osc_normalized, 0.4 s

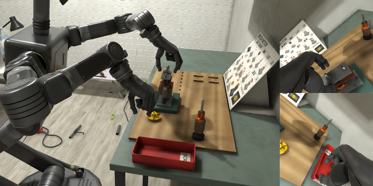R 457 -279 135, 0 0 -100, 98 -19 0, 17, tips 15 24 124, 15 69 125, 7 43 74, -10 40 66, -21 39 60. L 564 7 181, 3 -1 -100, -98 18 -3, 50, tips 15 -14 124, 24 -79 125, 7 -79 126, -10 -40 66, -21 -39 59. Base. Camera 452 -1085 601, 0 90 -44, 100 1 2

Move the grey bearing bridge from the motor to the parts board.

[0.000, 0.000, 0.000, 0.000, 0.000, 0.000, 0.65, 0.000, 0.000, 0.000, 0.000, 0.000, 0.000, 0.000, 0.000, 0.000, 0.000, 0.000, 0.000, 0.000, 0.000, 0.000, 0.000, 0.000, -0.076, 0.000, 0.000, 0.000, -0.05, 0.000, 0.000, 0.000, 0.000, 0.000, 0.000, 0.000, 0.000, 0.000, 0.000, 0.000, 0.000, 0.000, 0.000, 0.000, 0.000, 0.000, 0.000]
